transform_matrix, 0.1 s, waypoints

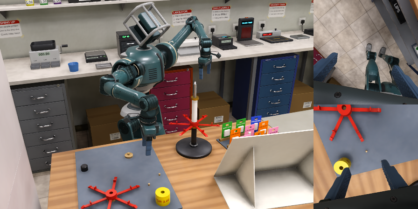R 448 -613 209, -7 -6 -100, -71 70 1, 63. L 328 257 244, 0 0 -100, 0 -100 0, 110. Base. Camera 1074 -1483 907, -49 76 -42, 85 53 -3
right matrix: -0.698 -0.713 -0.071 0.448 -0.711 0.701 -0.056 -0.613 0.090 0.011 -0.996 0.209; gripper: 0.063
left matrix: 1.000 0.000 0.000 0.328 0.000 -1.000 0.000 0.257 0.000 0.000 -1.000 0.244; gripper: 0.110
base: 0.000 0.000 0.000

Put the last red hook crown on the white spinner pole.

right matrix: -0.628 -0.774 -0.077 0.440 -0.770 0.633 -0.087 -0.630 0.116 0.005 -0.993 0.199
